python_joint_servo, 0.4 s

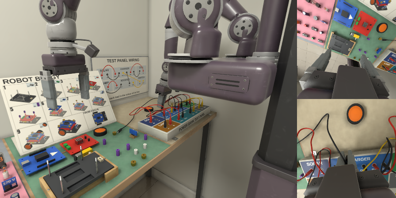R joints -12 43 36 99 0 -10 4, 415 -113 75, 20 4 -98, 13 -99 -1, 12. L joints 41 1 54 94 0 31 -23, 309 401 233, 1 0 -100, 30 -95 0, 94. Torso joints 827. Base. Camera -158 550 358, 68 -68 -27, -70 -71 1
right.servo_j([-0.210, 0.742, 0.632, 1.731, 0.008, -0.175, 0.072])
right.gripper.move(0.012)
left.servo_j([0.708, 0.026, 0.937, 1.634, 0.005, 0.538, -0.408])
left.gripper.move(0.094)
torso.move(0.827)
base.move(0.000, 0.000, 0.000)

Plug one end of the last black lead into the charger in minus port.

right.servo_j([-0.252, 0.617, 0.684, 1.875, -0.019, -0.244, 0.064])
right.gripper.move(0.010)
